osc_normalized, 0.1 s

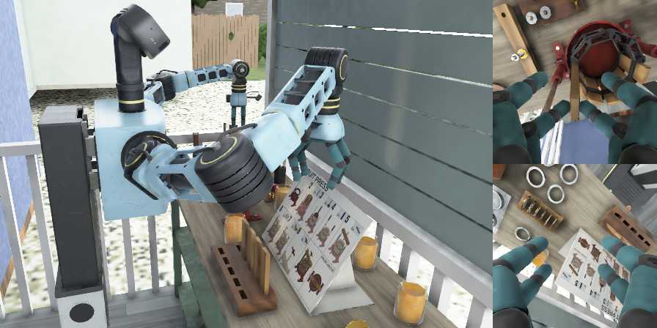R 388 -332 435, 0 0 -100, -62 79 0, 57, tips 19 -37 131, 19 37 132, -19 36 131, -19 -36 131. L 490 500 326, 0 0 -100, -32 -95 0, 57, tips 19 37 131, 19 -37 131, -19 -12 130, -19 12 130. Base. Camera -13 -1028 742, 31 89 -34, 94 -33 2

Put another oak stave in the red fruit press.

[0.000, 0.000, 0.000, 0.000, 0.000, 0.000, -0.02, 0.000, 0.000, 0.000, 0.000, 0.000, 0.000, 0.000, 0.000, 0.000, 0.000, 0.000, 0.000, 0.000, 0.003, -0.104, 0.000, 0.000, 0.000, -0.03, 0.000, 0.000, 0.000, 0.000, 0.000, 0.000, 0.000, 0.000, 0.000, 0.000, 0.000, 0.000, 0.000, 0.000, 0.000]
